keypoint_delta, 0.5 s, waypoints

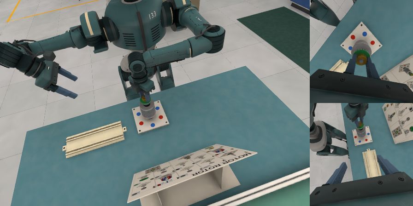R -368 438 446, 49 86 14, 29 -1 -96, 91. L -113 599 500, 0 100 0, 76 0 -66, 28. Base. Camera 1591, -9 79 61, 99 11 0

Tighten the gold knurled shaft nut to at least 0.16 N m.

R500500500499500500500500500 L500500500508500494492500506 B500500500
